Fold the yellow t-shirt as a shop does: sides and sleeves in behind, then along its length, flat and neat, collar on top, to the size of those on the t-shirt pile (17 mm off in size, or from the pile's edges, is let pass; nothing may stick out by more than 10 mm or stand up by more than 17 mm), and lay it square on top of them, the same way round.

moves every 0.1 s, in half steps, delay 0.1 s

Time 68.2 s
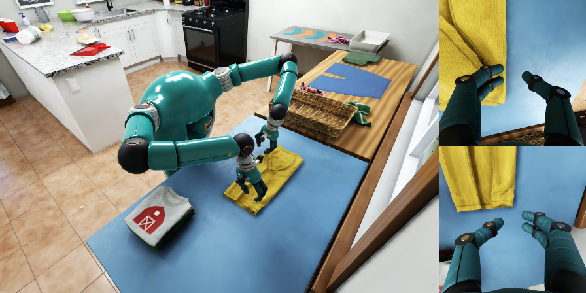C541 R530665372522597497577480440030t500476645i512523646m488523646e445599354 L551687457484598514427479565030t500524645i512477647m488477647e580601516

R557504491492482468500e500500500
R560502493491478466500e503504500
R558500497490474464500e498502499
R557498501488472463500e497506498
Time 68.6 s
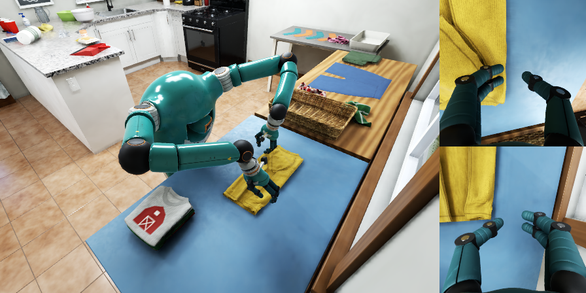C541 R543666370545589495578458452030t500476645i512523646m488523646e445599354 L551686457484598514427479565030t500524645i512477647m488477647e580601517

R554494509486468462500e500510497
R551488516488464460500e497506498
R549480522484460458500e498502499
R545472530477452455500e500510497
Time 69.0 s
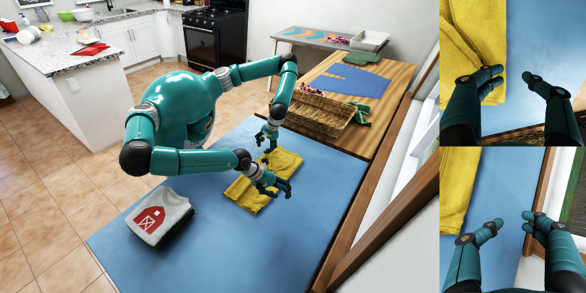C541 R555664372568573501571434475030t500476645i512523646m488523646e445600353 L551686457484598514427479565030t500524645i512477647m488477647e580601517

R544456541465442450500e498512496
R537444551454434445500e498512496
R523444563448430443500
R503452575445426443500
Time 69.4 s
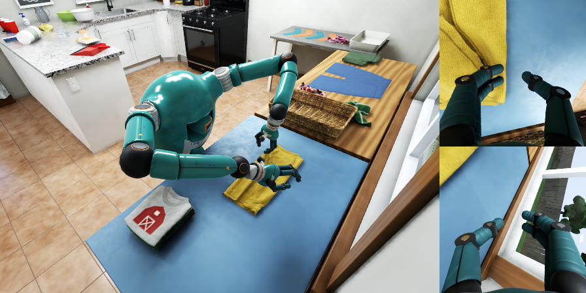C541 R565655381586547519543412519030t500476645i512523646m488523646e445602353 L551686457484598514427479565030t500524645i512477647m488477647e580601517

R481462584444422445500
R460478588445420447500e501510498 Le500500500
R446492584445420447500
R441504571443424449500
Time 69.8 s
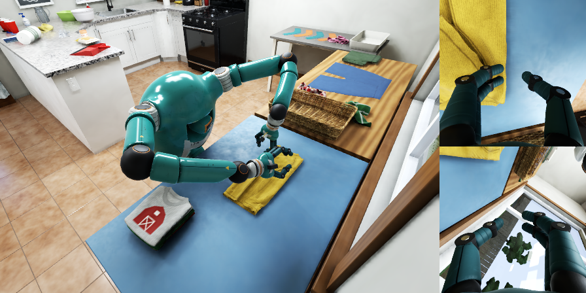C541 R561646399581526553482424563030t500476645i512523646m488523646e445604353 L551686457484598514427479565030t500524645i512477647m488477647e580601517

R446510557441428449500e510506503
R449518544440432454500e515508504
R450532529440434457500e513508503
R448542515443436459500e515506504
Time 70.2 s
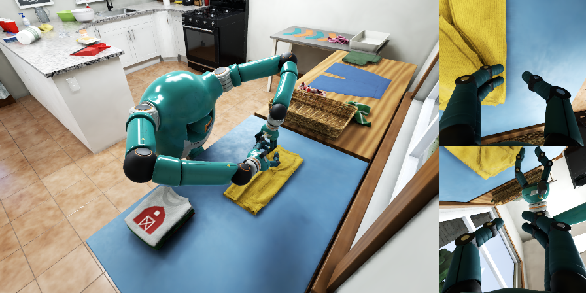C541 R547649413551532580422478559030t500476645i512523646m488523646e447607353 L551686457484598514427479565030t500524645i512477647m488477647e580601516

R449548501445436463500e513510503
R451548488444438467500e510504503
R454558475447440474500e510506503
R458552463450442477500e512502504
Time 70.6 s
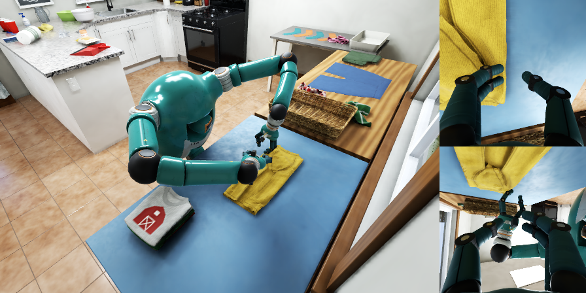C541 R537659413528552581404515523030t500476645i512523646m488523646e449608353 L551687457484598514427478565030t500524645i512477647m488477647e580601516

R462554451452446481500e510504503
R467548444453450486500e510504503
R472542438454452490500e510506503
R477534435458456493500e510506503
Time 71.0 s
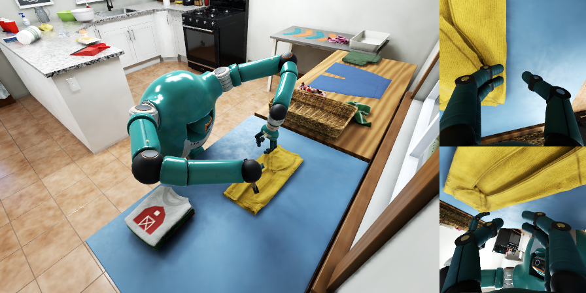C541 R528670403507576564408530476030t500476645i512523646m488523646e451609354 L551687457484598514427479565030t500524645i512477647m488477647e580601516

R480530434461460495500e506504502
R483522434464464498500e506502502
R486516436467468500500e506504502
R491512440469472501500e508500503
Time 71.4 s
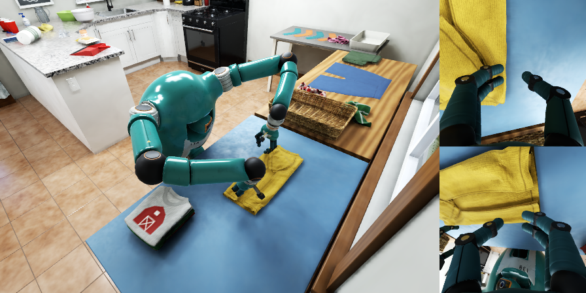C541 R523677388495592540422521442030t500476645i512523646m488523646e453610354 L551686457484598514427479565030t500524645i512477647m488477647e580601516

R491508446470476502500e508500503
R498502453476480502500e508500503
R512494464480486497500e508502503
R536486482484496491500e517496508
